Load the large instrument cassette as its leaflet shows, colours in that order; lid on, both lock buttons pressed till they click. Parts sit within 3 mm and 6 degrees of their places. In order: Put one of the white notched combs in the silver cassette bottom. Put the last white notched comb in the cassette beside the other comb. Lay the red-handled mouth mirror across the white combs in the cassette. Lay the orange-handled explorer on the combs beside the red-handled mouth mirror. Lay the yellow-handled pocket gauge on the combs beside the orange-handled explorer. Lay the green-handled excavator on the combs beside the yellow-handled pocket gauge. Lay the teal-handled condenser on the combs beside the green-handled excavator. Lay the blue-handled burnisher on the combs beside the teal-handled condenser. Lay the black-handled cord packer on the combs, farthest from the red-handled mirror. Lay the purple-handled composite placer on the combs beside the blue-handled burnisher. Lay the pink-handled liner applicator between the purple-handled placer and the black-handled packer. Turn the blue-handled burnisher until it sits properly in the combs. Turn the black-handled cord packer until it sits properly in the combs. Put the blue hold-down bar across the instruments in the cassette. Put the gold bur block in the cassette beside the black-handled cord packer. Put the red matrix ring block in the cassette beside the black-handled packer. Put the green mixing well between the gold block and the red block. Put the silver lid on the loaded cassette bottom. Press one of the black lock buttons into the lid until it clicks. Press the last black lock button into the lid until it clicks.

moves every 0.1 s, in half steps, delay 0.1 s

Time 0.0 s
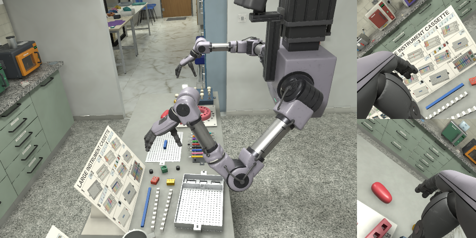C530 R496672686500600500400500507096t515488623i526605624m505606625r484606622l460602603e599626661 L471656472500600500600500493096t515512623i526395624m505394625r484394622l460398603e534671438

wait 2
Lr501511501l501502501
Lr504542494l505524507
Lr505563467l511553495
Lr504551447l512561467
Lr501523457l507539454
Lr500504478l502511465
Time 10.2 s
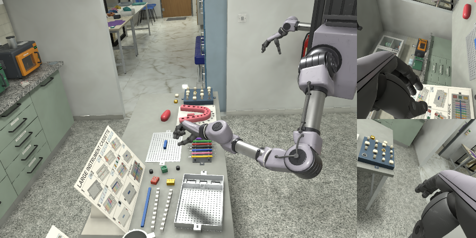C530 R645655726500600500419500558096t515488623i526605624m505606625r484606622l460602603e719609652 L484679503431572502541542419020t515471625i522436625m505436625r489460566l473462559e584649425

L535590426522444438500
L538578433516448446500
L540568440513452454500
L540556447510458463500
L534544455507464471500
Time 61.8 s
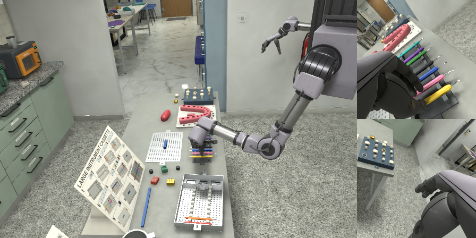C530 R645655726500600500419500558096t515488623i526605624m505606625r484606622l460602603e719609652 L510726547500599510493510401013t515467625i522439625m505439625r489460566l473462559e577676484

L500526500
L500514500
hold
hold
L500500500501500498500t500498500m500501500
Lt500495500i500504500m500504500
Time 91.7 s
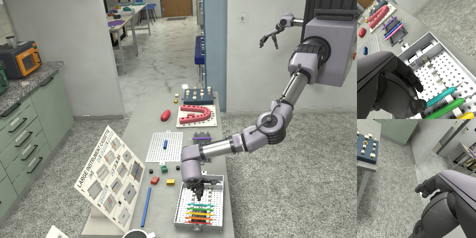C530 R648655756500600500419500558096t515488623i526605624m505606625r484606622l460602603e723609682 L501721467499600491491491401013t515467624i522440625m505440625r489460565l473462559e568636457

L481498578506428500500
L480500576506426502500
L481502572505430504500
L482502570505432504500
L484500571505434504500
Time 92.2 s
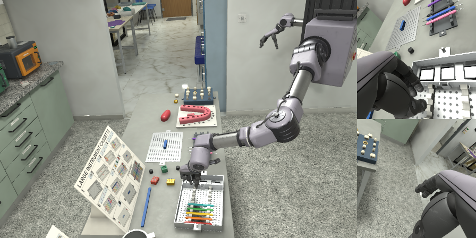C530 R649655756500600500419500558096t515488623i526605624m505606625r484606622l460602603e723610682 L497720486503600495549494413013t515467624i522440625m505440625r489460566l473462559e574630450

L485498572504436506500
L489500573503432508500
L490500576503428508500
L494500577502426507500
L498500577500426506500
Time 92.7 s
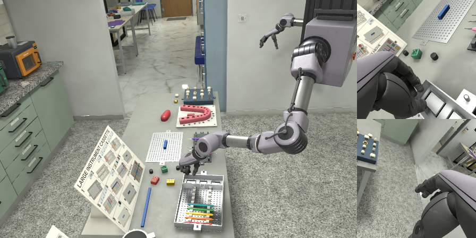C530 R649655756500600500419500558096t515488623i526605624m505606625r484606622l460602603e723609682 L494720504502600500589498455013t515467624i522440625m505440625r489460566l473462559e585650457

L504500574500426506500
L508500574500426506500
L513500578498424506500
L519502578496426505500
L524502578496426505500
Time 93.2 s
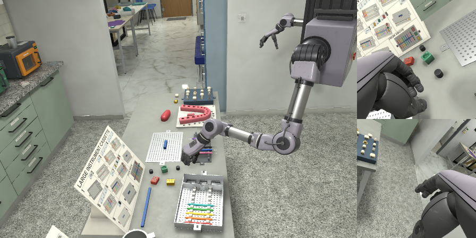C530 R649655756500600500419500558096t515488623i526605624m505606625r484606622l460602603e724609682 L495720523498600500598502519013t515467624i522440625m505440625r489460566l473462559e594675490

L528502577497426503500
L530500578497426503500
L532500579495426502500
L534500579495426502500
L535500578495428502500
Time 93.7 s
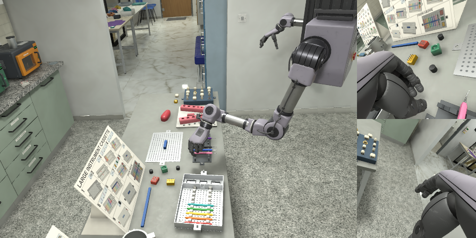C530 R649655756500600500419500558096t515488623i526605624m505606625r484606622l460602603e723610682 L502720542496600496565506575013t515467624i522440625m505440625r489460566l473462559e594680527

L533498575496430500500
L530500572494434500500
L522514555496448499500
L514528535498468499500
L508524514498486499500
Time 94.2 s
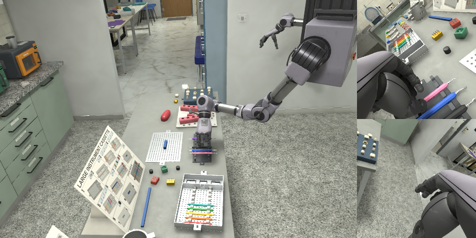C530 R649655756500600500419500558096t515488623i526605624m505606625r484606622l460602603e723609682 L510721560498600490513510599013t515467624i522440625m505440625r489460566l473462559e585670551

hold
hold
hold
L499516504
L497534503501502498500
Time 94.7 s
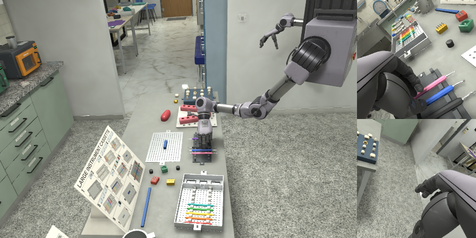C530 R649655756500600500419500558096t515488623i526605624m505606625r484606622l460602603e723609682 L511724562499599489506511599013t515467624i522440625m505440625r489460566l473462559e584668553

L497536503
L497526501
L500512500
hold
hold
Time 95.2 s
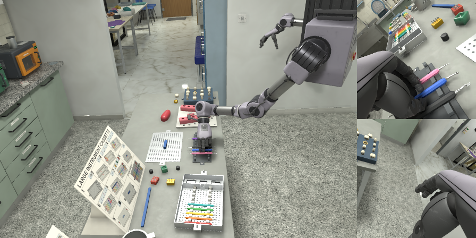C530 R649655756500600500419500558096t515488623i526605624m505606625r484606622l460602603e723609682 L511731562500599489507511599011t515466624i522440625m505440625r489460566l473462559e581667554

Lt499500501i500502500m500502500
Lt499497500i500505500m500505500
Lt500496500m500505500
Lt500495500i500500499m500500499
Lt500499500i500502499m500502499
Lt501495498i500505499m500504498r500500499l500500499
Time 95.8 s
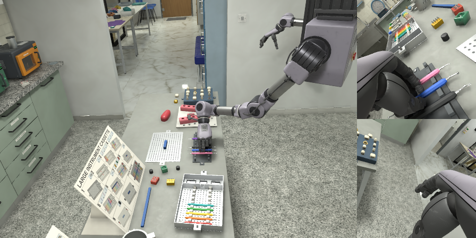C530 R649655756500600500419500558096t515488623i526605624m505606625r484606622l460602603e723610682 L511731562500599489507511599007t515463625i522441625m505441626r489460566l473462559e582667554

Lt501492497i499507499m500507498r500500497l500500497
hold
Lr500500497
Lr500500497l500500498
Ll500500498
L499500502r500500497l500500498
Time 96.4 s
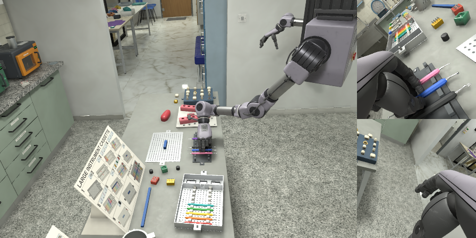C530 R649655756500600500419500558096t515488623i526605624m505606625r484606622l460602603e723610682 L511731562500599489507511599006t515463624i521442626m505442626r489460562l473462556e582667554

L499486502r500499497l500499498
L500470500
L498450482i500505498r500499497l500499498
L498442456500500500500r500499498l500499498
L494460416500502500500t500497499m500501500
